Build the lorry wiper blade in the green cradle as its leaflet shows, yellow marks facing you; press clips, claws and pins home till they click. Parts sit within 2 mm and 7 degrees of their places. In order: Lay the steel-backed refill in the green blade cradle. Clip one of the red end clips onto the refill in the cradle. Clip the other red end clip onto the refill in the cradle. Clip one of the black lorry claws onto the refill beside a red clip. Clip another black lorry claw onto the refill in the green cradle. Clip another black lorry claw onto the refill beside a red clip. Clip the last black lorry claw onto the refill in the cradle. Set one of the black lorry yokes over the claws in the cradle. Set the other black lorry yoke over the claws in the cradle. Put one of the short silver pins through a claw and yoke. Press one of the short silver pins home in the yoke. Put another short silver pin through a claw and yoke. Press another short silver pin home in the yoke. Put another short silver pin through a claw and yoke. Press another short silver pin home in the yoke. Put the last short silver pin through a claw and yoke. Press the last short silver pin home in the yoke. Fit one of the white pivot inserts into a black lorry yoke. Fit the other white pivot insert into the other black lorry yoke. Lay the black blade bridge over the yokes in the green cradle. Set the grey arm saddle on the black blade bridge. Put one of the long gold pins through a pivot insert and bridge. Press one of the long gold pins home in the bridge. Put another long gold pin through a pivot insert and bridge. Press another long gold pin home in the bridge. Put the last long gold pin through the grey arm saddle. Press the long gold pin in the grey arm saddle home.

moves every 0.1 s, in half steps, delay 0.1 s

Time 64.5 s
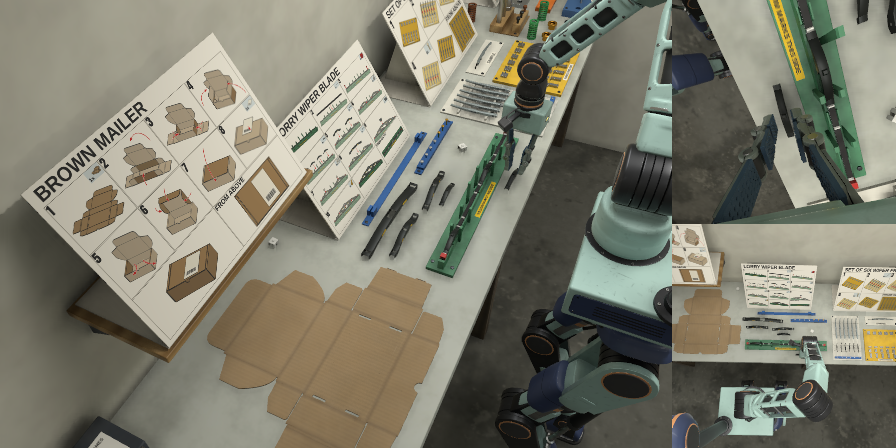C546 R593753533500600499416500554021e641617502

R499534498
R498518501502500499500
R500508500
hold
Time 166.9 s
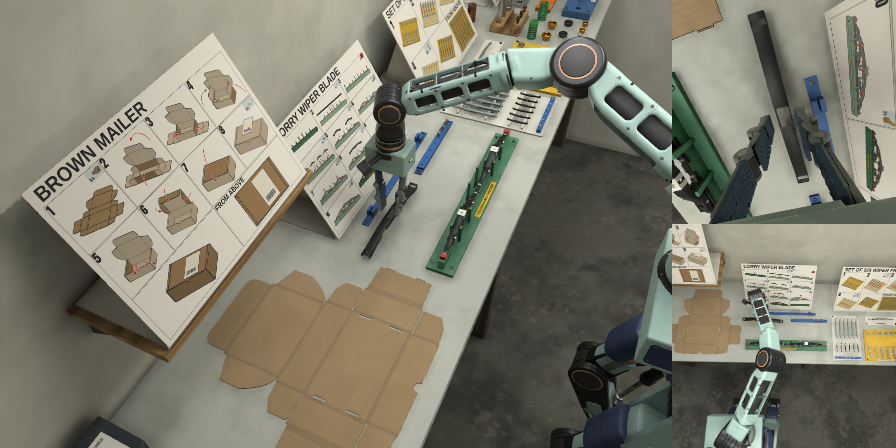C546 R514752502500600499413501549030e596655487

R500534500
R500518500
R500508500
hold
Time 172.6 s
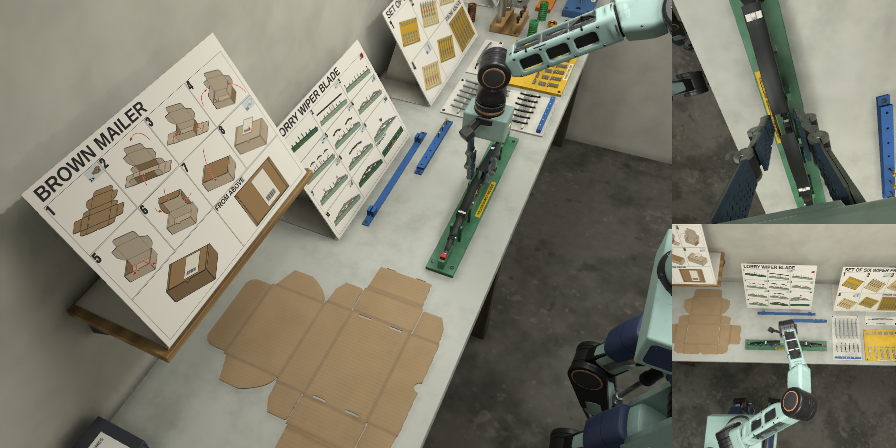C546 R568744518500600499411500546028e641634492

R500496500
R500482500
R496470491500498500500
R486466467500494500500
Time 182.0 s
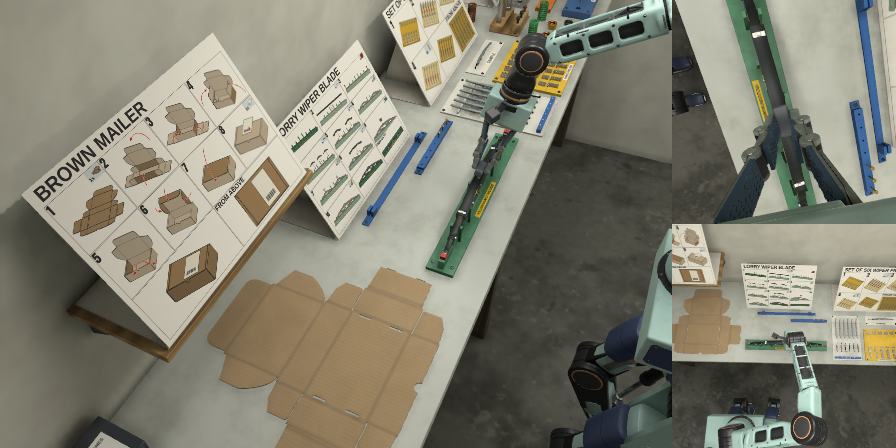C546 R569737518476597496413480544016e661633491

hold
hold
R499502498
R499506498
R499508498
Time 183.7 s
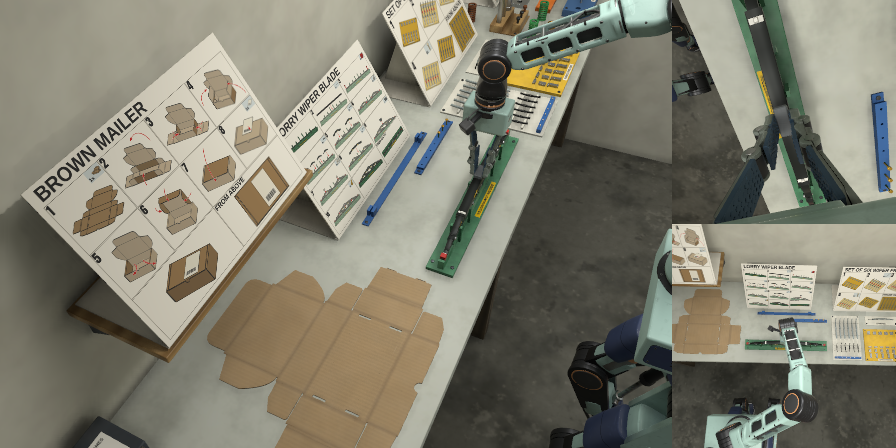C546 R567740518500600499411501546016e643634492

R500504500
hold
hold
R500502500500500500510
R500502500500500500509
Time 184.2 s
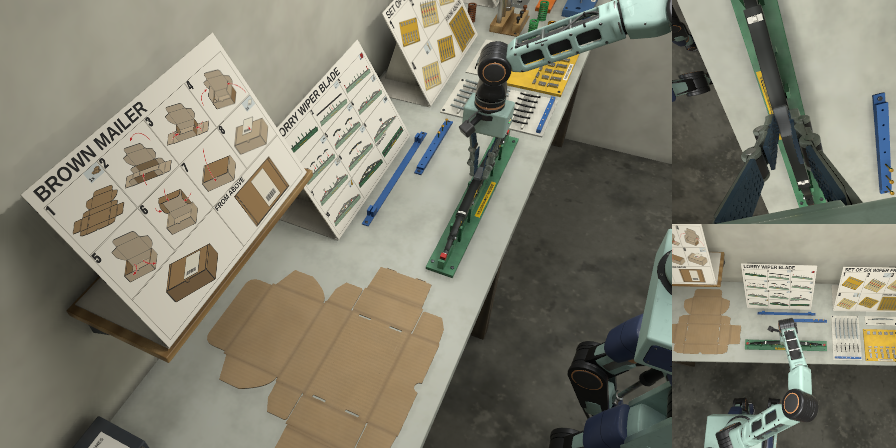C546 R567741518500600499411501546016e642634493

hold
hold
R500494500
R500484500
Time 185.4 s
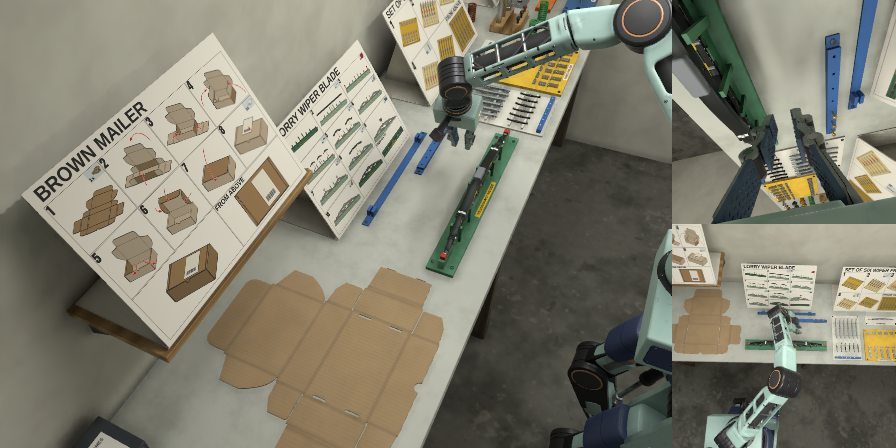C546 R559741545520588542409500542021e621636489

R466538601553494477500
R467538598551494477500
R470536585547494482500
R479536561536496487500
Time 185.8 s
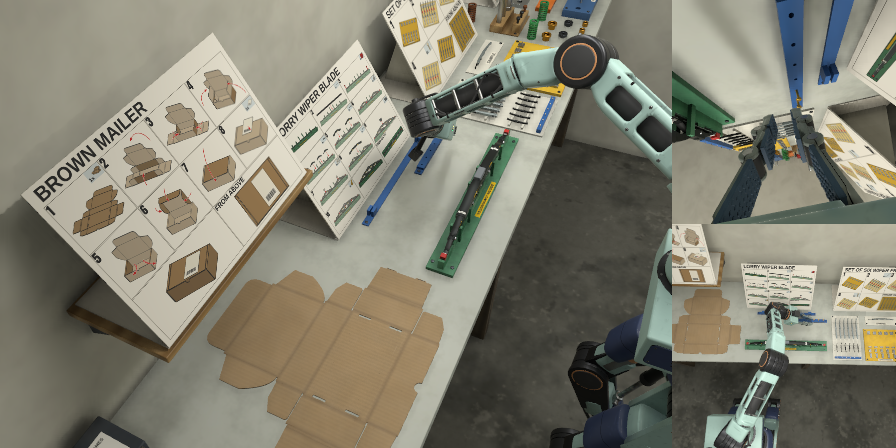C546 R552749566532563571408501540021e599653488

R487528537522496491500
R494514516
hold
R502502499
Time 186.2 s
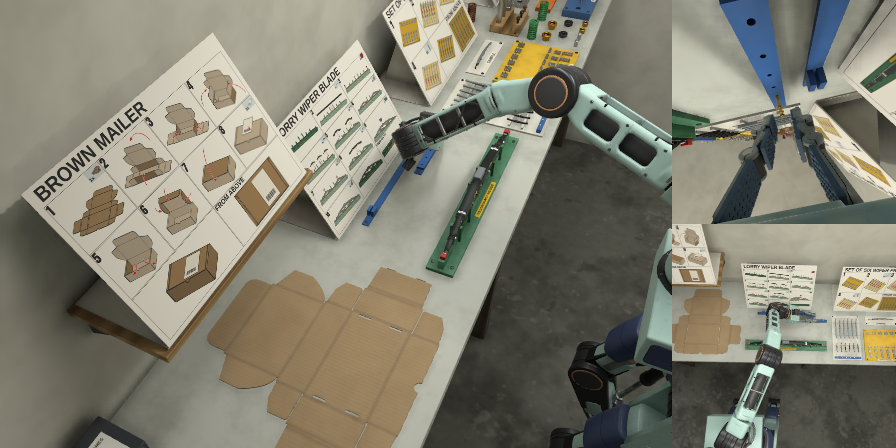C546 R550753573534551579408501538021e590667486

hold
hold
R501508502500500500494
R502514504
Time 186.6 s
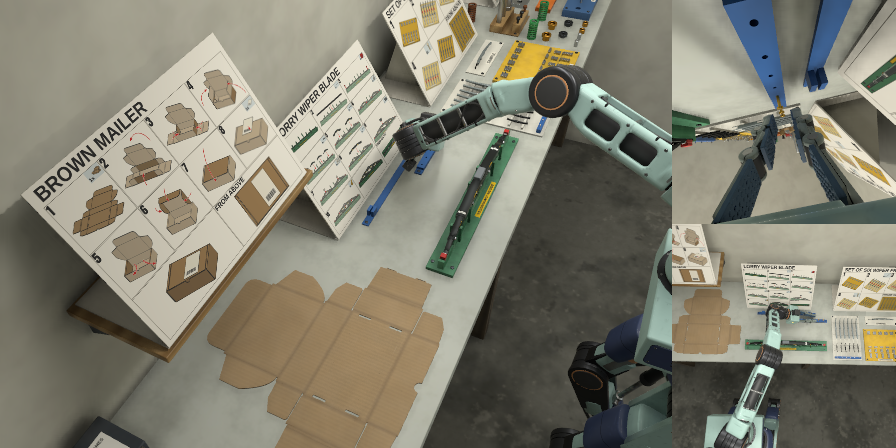C546 R550754573533551580408501538021e591666486

R501516502
R500510500
hold
hold
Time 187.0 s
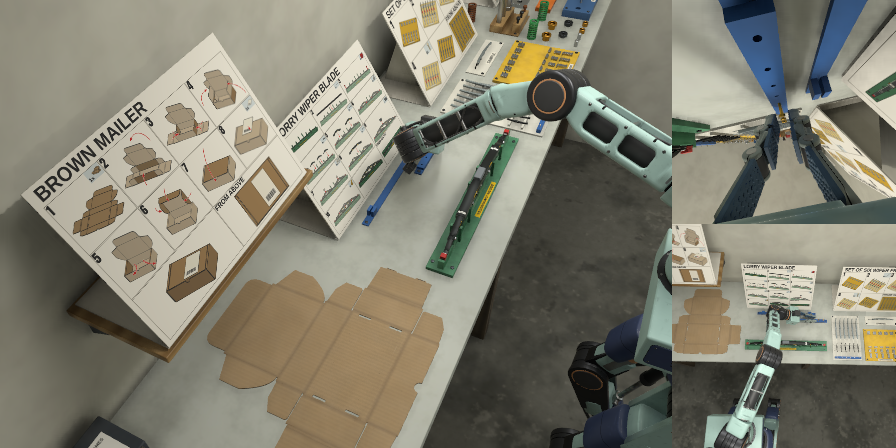C546 R550756573533551579408501538015e590668486

R500500500500500500485
hold
hold
hold
hold
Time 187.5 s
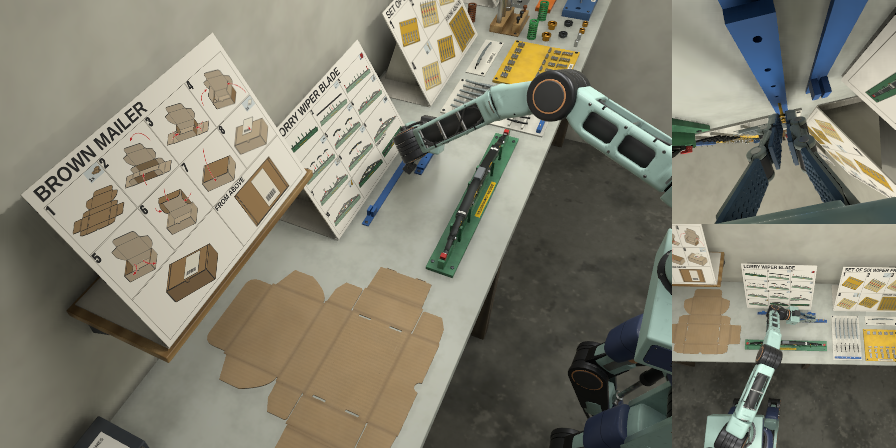C546 R550756573533551580408501538007e590668486

hold
hold
hold
R500488500
R502476495499502503500e513480505
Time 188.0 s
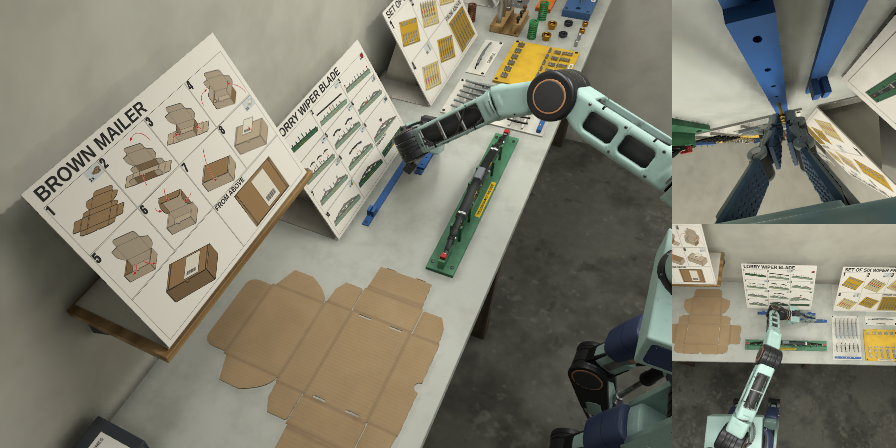C546 R550756573533551579408501538007e590668486

R508460470494512516500
R513448445490524529500
R515436426485530538500
R516432419482534542500
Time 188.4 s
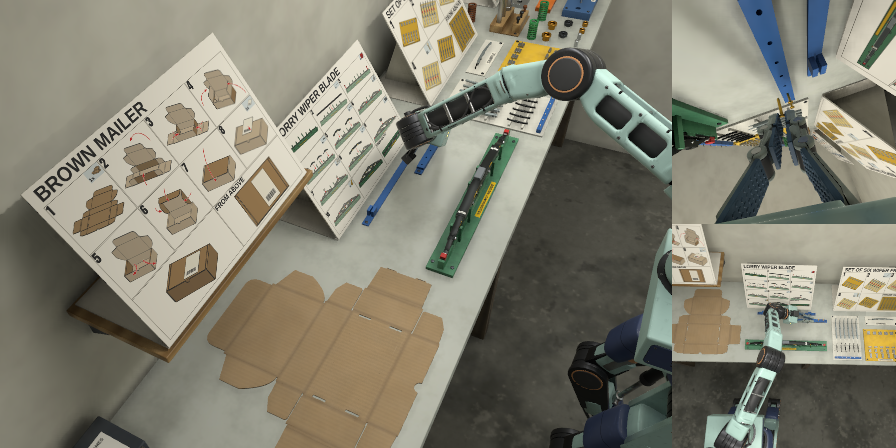C546 R552747565533559573413489548007e595658487

R519430415481538544500
R518432413481538544500e567416488
R516434414481538544500e573422485
R518440413481538544500e574424478
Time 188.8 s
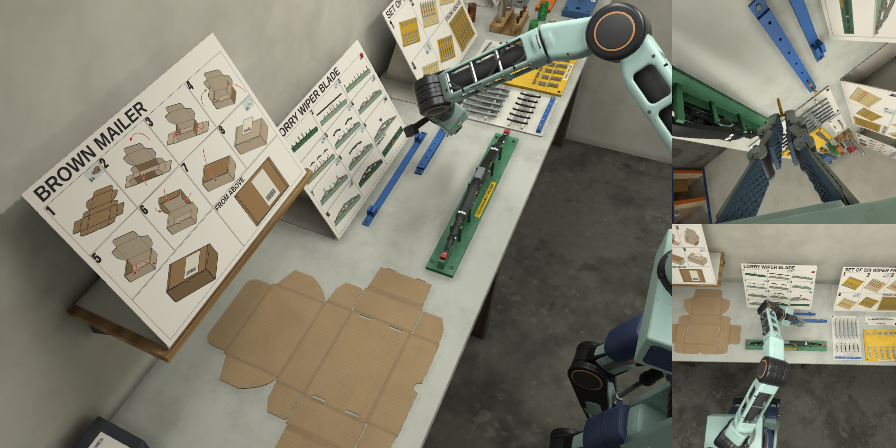C546 R555732547527578557435471570007e608638484

R518470409480538545500e574434478
R517506407479540548500e571448481
R517530407479540548500e568456480
R518536405480540550500e568458476
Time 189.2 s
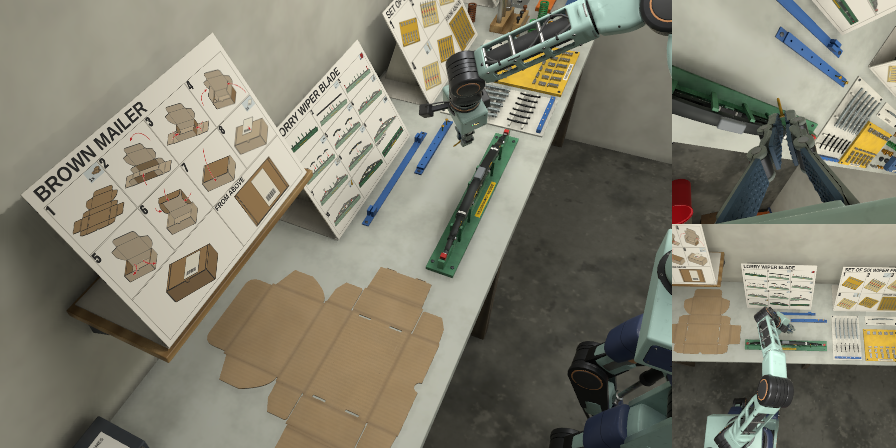C546 R559728528511591540470464589007e624623480

R518536405480540550500
R518536405480540550500
R517538405480540552500
R517534410481536549500
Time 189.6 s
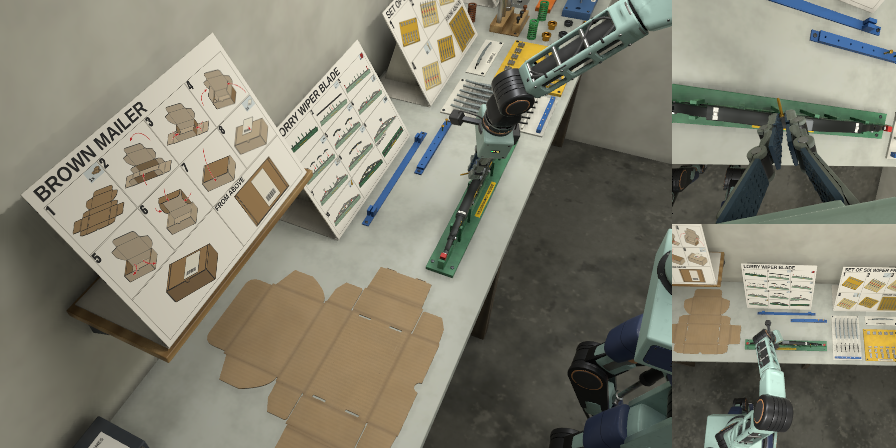C546 R563736507486595529510473596007e637613472

R513524434483526535500
R508516461489516519500
R503512479493510512500
R504510480494508512500
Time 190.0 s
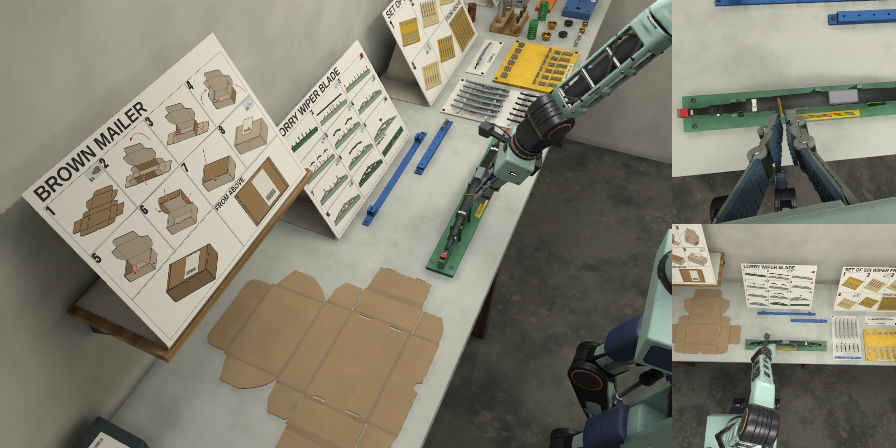C546 R566740495470592524532486594007e639607462

R504506480496508511500
R504506480496510511500
R506512475495510509500e503500501
R509514473494508510500e527512529
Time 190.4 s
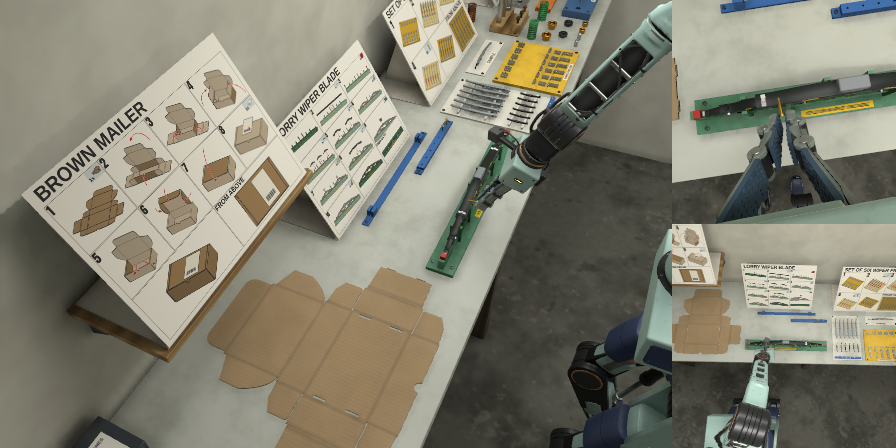C546 R566742491464590523539492592007e636604457

R505516478494508512500e547526557
R503532479495510513500e562556597
R499542480496510515500e557576608
R496526491e533554568
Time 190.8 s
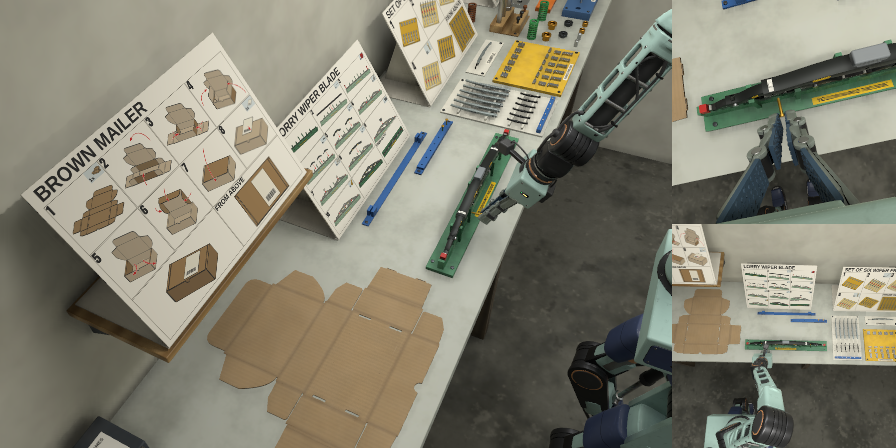C546 R568748485458588523545499589007e644610469

R493506499
R496500500
hold
hold
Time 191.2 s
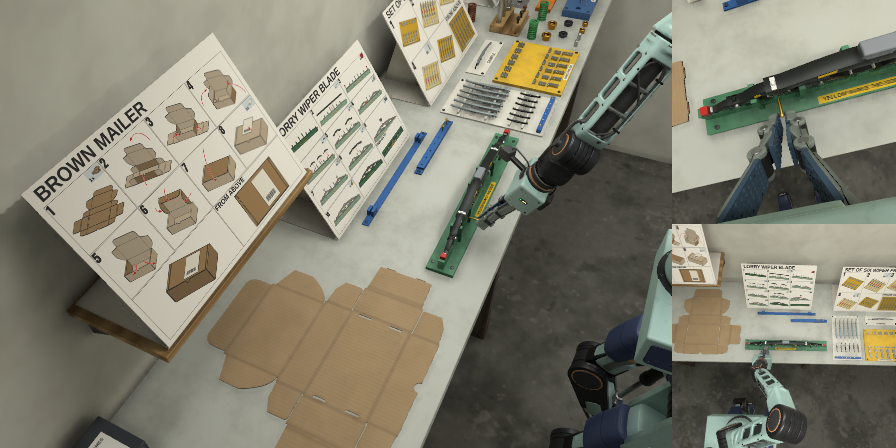C546 R567750485456587523546500589007e648617478

hold
R496500502500502500500
R491498504
R490498503
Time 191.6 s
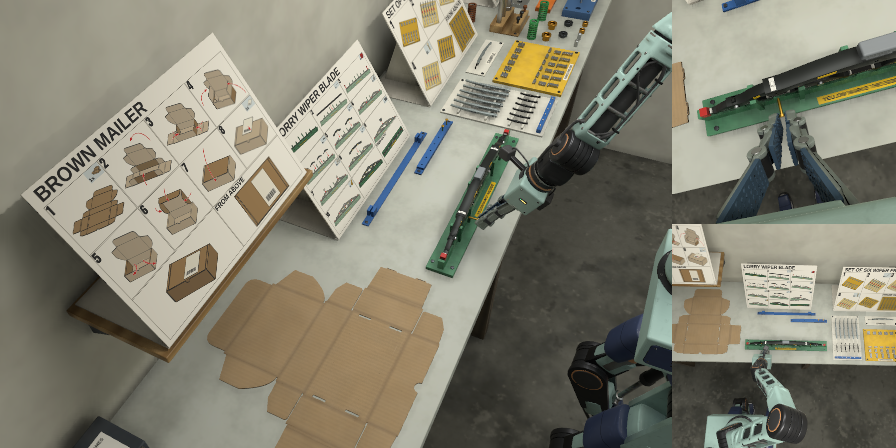C546 R566750485456587523547500588007e647617478

R493500503
R493500503
R493500503
R495500503
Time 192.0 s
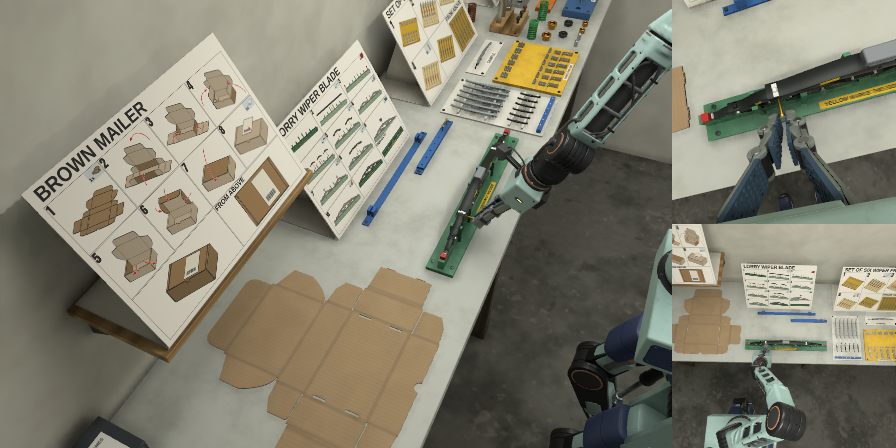C546 R564749486456587523547500588007e646617478

hold
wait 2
R491500504
R484500508
R486500507
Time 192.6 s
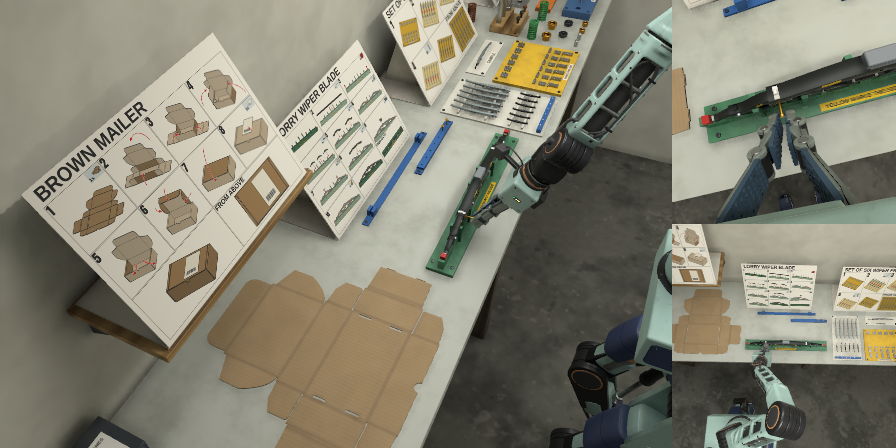C546 R563749486456587523547500588007e645617478

R493500503500500500510
R496500502500500500509
hold
hold
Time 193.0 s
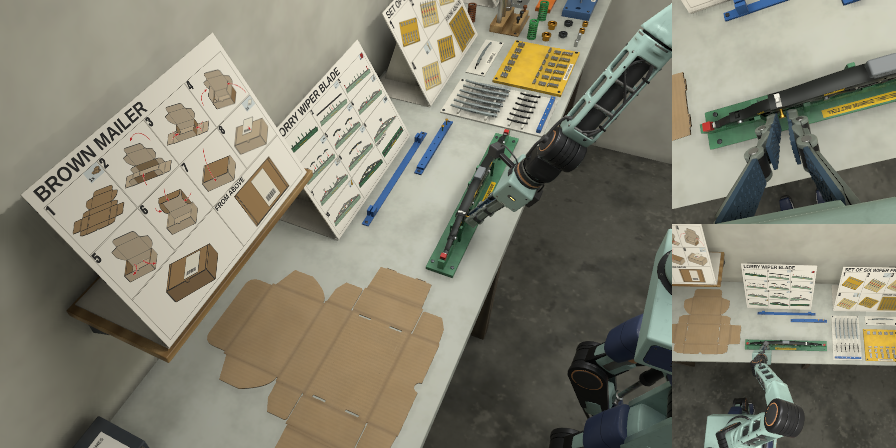C546 R561749487456587523547500588016e643617478

R504500500
R511500495
R518498491
R514498491
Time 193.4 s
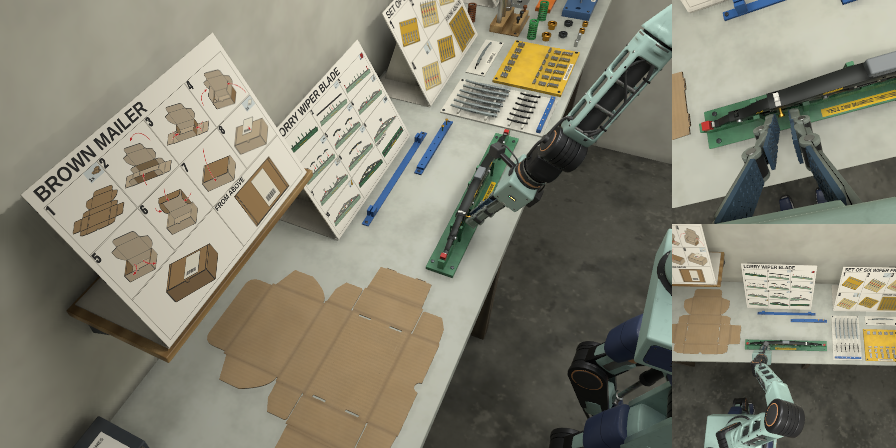C546 R562749487456587523547501588016e644617478

R505500497
hold
R500502500500500500484
hold
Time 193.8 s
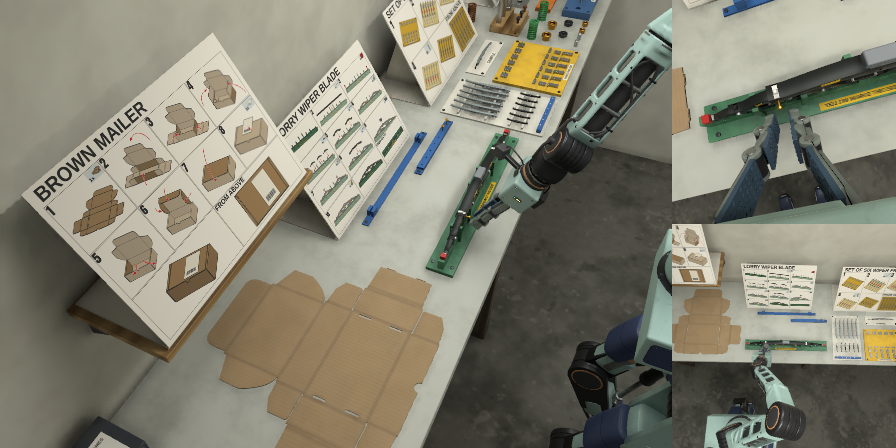C546 R564749486456587523547500588016e645617478

hold
hold
R498500501
R491500504
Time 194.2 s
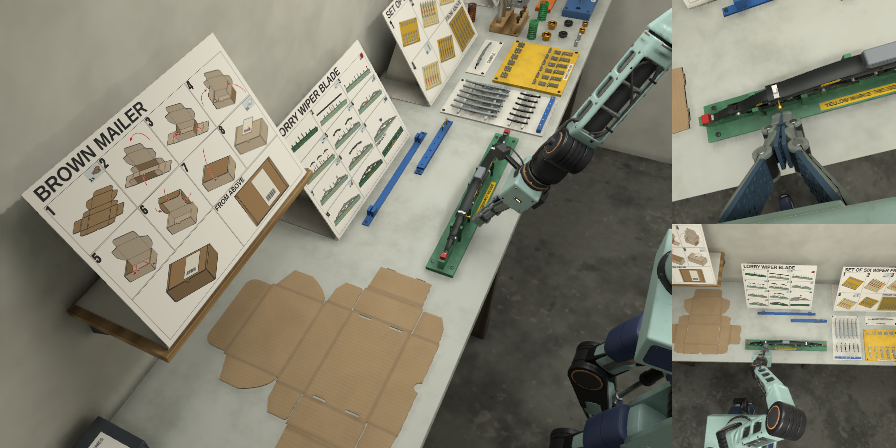C546 R564749486456587523547500588000e646617478

R484500508
R482500509
R483498510
R483498510
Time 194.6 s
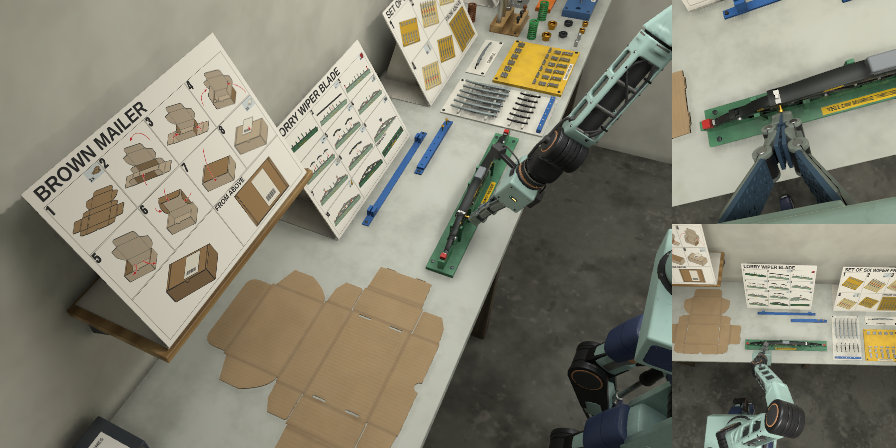C546 R562749487456587523547501588000e643617478

R485500510
hold
hold
R505498497
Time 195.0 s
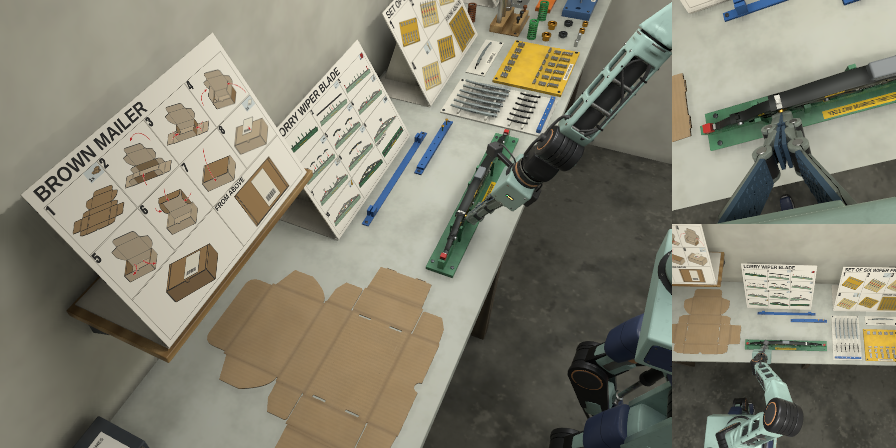C546 R561749487457587523548501588000e642617478

R517494494e517490490
R519470502502496495500e495452438
R511446514503492488521e457418379
R503454516503490488500e441432382
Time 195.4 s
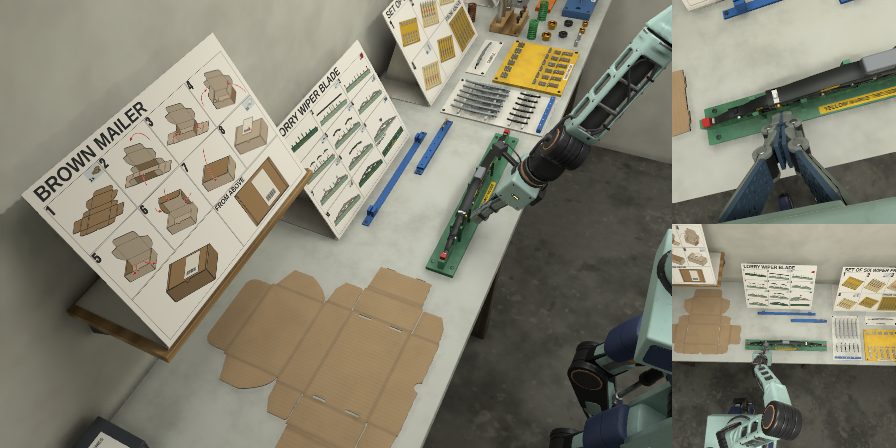C546 R564747487457587523546499589000e643613473

R495476518502492490500e448466425
R492486524505492493500e467488463
R489488528507492492500e494500496
R496492520505492491500e518510523
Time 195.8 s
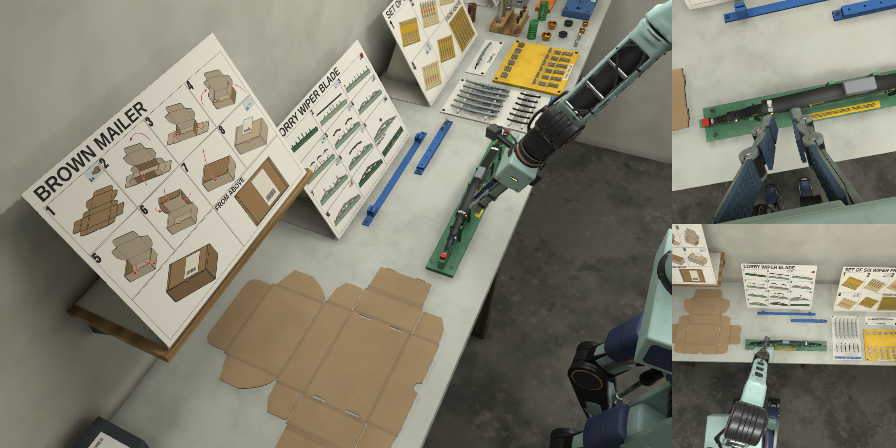C546 R563740492462590523540494591021e633603455

R502494517502492490500e524512531
R500492518502492490500
R498492519504494489500
R499494521505494491500
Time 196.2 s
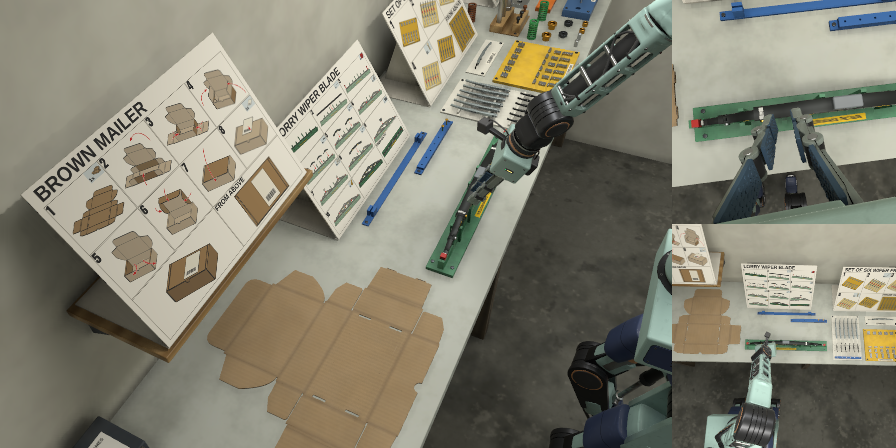C546 R562738496467592523534489593021e637606460

R498494519505492491500
R496488538507484481500
R492476571512472465500
R491478593516464455500
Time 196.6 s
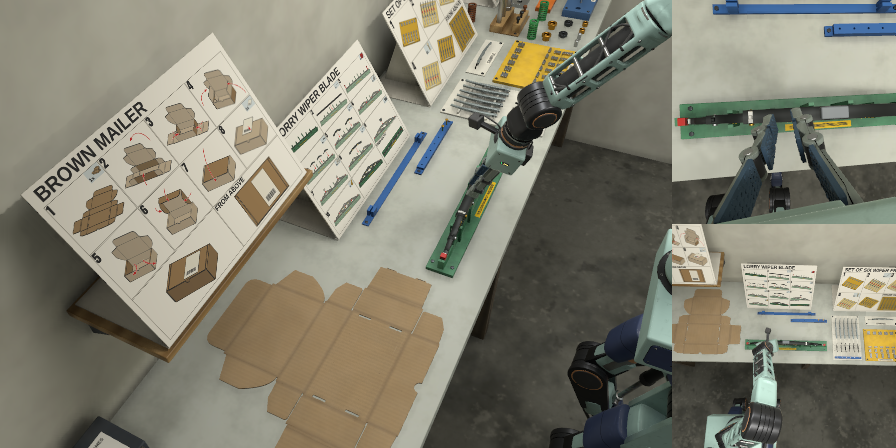C546 R562736501475594524525482595021e638608465

R490494598518462449500
R490510600520462448500
R490522600520460450500
R491526602521460452500
